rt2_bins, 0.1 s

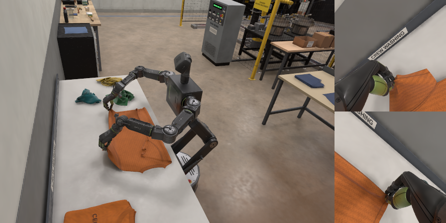R 556 -262 887, 0 0 -100, 100 -2 0, 0, tips 15 35 124, 21 50 125, 4 48 126, -12 47 122, -28 49 109. L 644 235 950, 1 0 -100, -100 1 -1, 0, tips 16 -43 122, 21 -57 125, 4 -56 124, -13 -53 122, -27 -55 109. Base. Camera 725 1331 2001, -33 -75 -58, -93 35 8

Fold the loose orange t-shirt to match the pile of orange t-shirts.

0 124 128 130 128 128 128 255 128 128 128 128 128 128 128 128 128 128 128 128 128 128 128 118 128 135 128 129 127 255 128 128 128 128 128 128 128 128 128 128 128 128 128 128 128 128 128 128
